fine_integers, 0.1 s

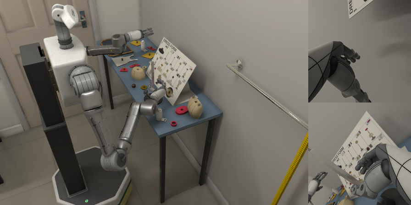R 502 -54 961, 10 99 -3, 99 -10 4, 36, tips 14 24 134, 26 77 135, 7 77 135, -11 43 71. L 674 466 1017, 81 54 -25, -59 68 -44, 104, tips 9 10 133, 25 -112 135, 6 -113 135, -11 -113 131. Base. Camera -63 -1262 1916, 32 70 -64, 90 -43 -1
50229,-5365,96090,-12896,-12152,-12988,3647,1427,2426,13388,2588,7711,13540,712,7676,13543,-1065,4333,7146,67381,46630,101650,-9172,15750,821,10370,877,989,13310,2491,-11246,13485,648,-11256,13531,-1139,-11317,13131,0,0,0

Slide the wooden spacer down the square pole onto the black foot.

50216,-5363,96104,-12890,-12152,-12990,3672,1449,2480,13392,2585,7737,13537,709,7684,13540,-1063,4333,7157,67209,48752,97134,-12867,16581,-903,10370,877,986,13311,2492,-11248,13484,648,-11251,13532,-1140,-11317,13131,1,-2,-1
